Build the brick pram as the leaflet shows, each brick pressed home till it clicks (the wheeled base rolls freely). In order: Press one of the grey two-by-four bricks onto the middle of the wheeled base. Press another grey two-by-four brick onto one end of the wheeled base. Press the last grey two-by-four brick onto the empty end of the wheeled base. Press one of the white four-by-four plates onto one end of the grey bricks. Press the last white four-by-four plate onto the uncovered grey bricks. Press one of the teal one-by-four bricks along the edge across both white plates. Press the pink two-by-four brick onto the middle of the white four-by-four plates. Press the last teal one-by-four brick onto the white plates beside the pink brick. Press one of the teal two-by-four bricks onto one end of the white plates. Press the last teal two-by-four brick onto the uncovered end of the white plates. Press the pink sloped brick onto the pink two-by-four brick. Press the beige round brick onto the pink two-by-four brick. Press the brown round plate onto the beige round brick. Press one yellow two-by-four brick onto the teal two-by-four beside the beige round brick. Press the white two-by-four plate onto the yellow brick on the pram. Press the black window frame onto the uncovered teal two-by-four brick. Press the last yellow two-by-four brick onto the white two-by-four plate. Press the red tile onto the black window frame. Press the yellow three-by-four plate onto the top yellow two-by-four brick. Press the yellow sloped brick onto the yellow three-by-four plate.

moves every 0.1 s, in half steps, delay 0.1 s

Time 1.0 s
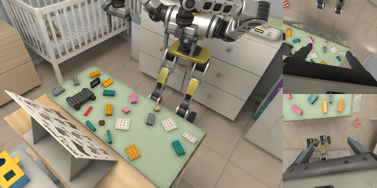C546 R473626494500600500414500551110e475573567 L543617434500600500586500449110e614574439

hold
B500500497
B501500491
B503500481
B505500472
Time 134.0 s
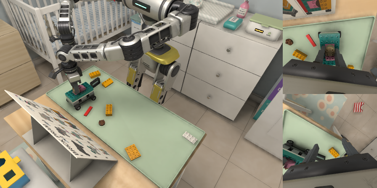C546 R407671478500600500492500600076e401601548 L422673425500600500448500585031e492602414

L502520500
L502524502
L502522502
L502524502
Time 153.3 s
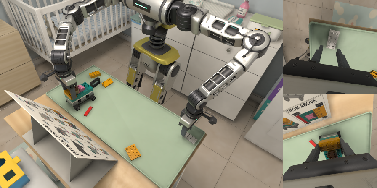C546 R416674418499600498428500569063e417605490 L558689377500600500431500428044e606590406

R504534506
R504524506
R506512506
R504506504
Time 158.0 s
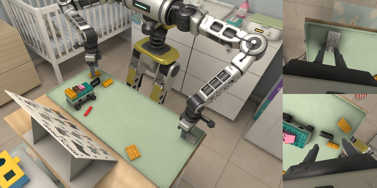C546 R440671462500600500503500600076e402607522 L557694376500600500431500428031e603591403

L496468502500512500500
L484460504500524500500
L466462509500532500500
L454472513500536500500
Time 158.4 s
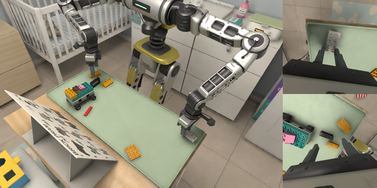C546 R440671462500600500503500600076e402607522 L556689377500600500424500435031e605590405

L446482517500536500500
L444488517500536500500
L444488517500536500500
L444488517500536500500
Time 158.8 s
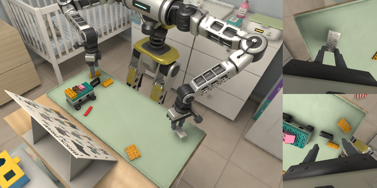C546 R440671462500600500503500600076e402607522 L544684380500600500409500459031e602591402

L444488517500536502500e464506471
Re502506504 L442488517500536502500e462502471
L442488517500536500500
L444490519502536500500
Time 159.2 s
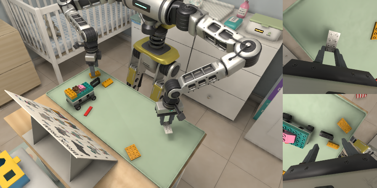C546 R441671462500600500503500600076e402607522 L531681383500600499401500486031e594592396

L444490519502536500500
L446488517500536500500
L444488517500536500500
L444488517500536500500
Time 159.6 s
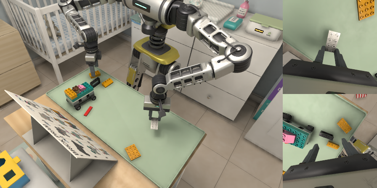C546 R440671462500600500503500600076e402607522 L519679387500600500401500514031e584594390

L442488517500536502500
L444488517500536502500
L444488517500536500500e442498485
L444488517500536500500e440496487
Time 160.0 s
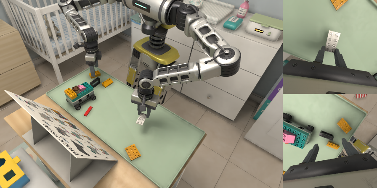C546 R440671462500600500503500600076e402607522 L506676391500600500409500541031e573595386

L444490517500536500500e440496489
L444490519500536500500
L444488519500536500500
L444486517500536502500
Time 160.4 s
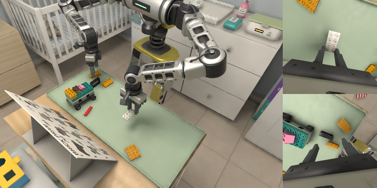C546 R440671462500600500503500600076e402607522 L493674394500600500424500565031e560594383

L444488517500536502500
L444490517500536500500
L444488517500536500500
L442488517500536500500
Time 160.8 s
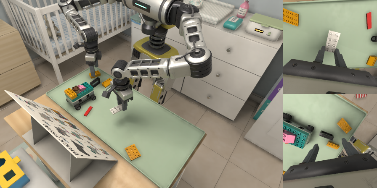C546 R440671462500600500503500600076e402607522 L480671398500600500445500584031e547594382

L444488517500536500500
L444488519500536502500
L444488517500536502500
L444488517500536500500
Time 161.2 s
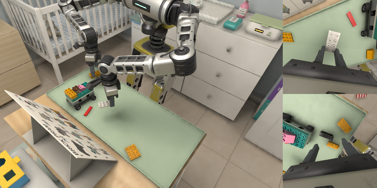C546 R440671462500600500503500600076e402607522 L468668401500600500471500596031e535594384

L444488517500536500500
L444488517498536500500
L444488517500536502500
L444488517500536502500
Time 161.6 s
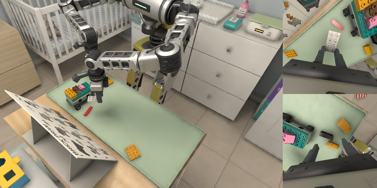C546 R440671462500600500503500600076e402607522 L455666405500600500499500600031e523594388

L444488517500536500500
L444488517500536500500
L444488519500536500500
L444488517500536502500
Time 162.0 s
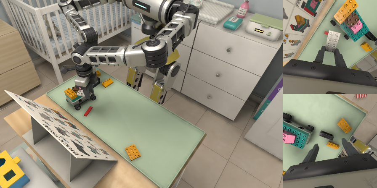C546 R440671462500600500503500600076e402607522 L442663409500600500526500596031e511594394

L444490517500536502500
L444490517498536500500
L444488519498538500500
L454496515500534500500
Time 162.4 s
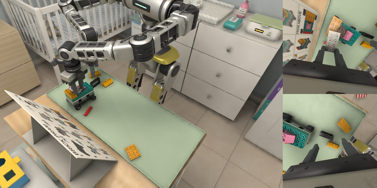C546 R440671462500600500503500600076e402607522 L429661412500600500552500585031e500594403

L470512510500526502500
L484520504500516502500
L494520500
L498518500
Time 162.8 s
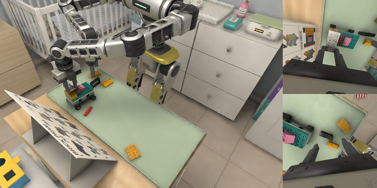C546 R440671462500600500503500600076e402607522 L422662414500600500568500573031e493596410

L500514500
L500508500
L500506498
hold
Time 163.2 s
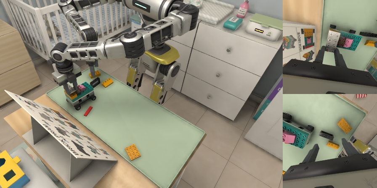C546 R440671462500600500503500600076e402607522 L422665414500600500569500573031e493597411

L500502500
hold
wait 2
L500504502
L498508502
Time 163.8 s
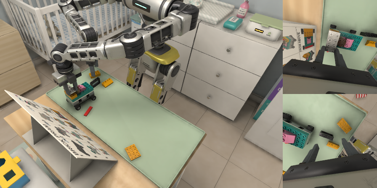C546 R440671462500600500503500600076e402607522 L422666414500600500568500573031e493598411

L498510502
L500510500
L500506500
L500504500
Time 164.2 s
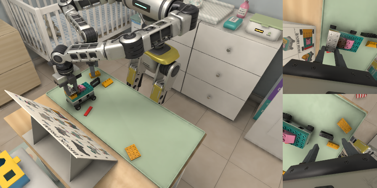C546 R440671462500600500503500600076e402607522 L421668415500600500568500573031e492599412

hold
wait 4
L500500500
L500502500
L502504500
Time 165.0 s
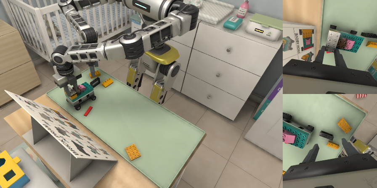C546 R440671462500600500503500600076e402607522 L421668415500600500568500573031e492599412

L502504500
L500506500
L500508500
L500506500
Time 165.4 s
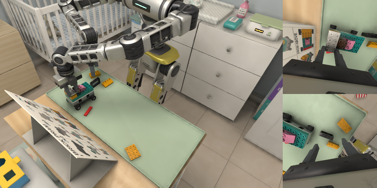C546 R440671462500600500503500600076e402607522 L422669415500600500568500573031e492599412

L500504500
L500506500
hold
hold
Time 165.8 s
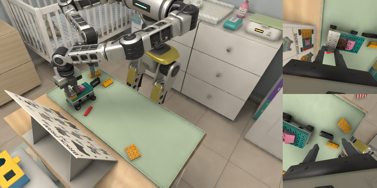C546 R440671462500600500503500600076e402607522 L421670414499600500568500573031e492600412

L502506500500500498510
hold
hold
L500500502
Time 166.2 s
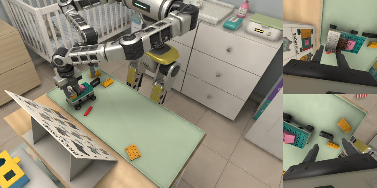C546 R440671462500600500503500600076e402607522 L422670414500600500568500573041e492600412

L498496502
L494484504
L488470510
L480478520
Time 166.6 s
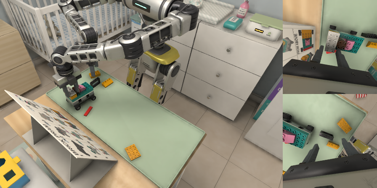C546 R440671462500600500503500600076e402607522 L421668415500600500568500573041e492599413

L474492524
L482500518
hold
hold
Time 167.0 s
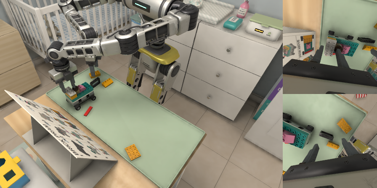C546 R440671462500600500503500600076e402607522 L416666419500600500568500573041e488599419

hold
L500500500500500500460
hold
hold
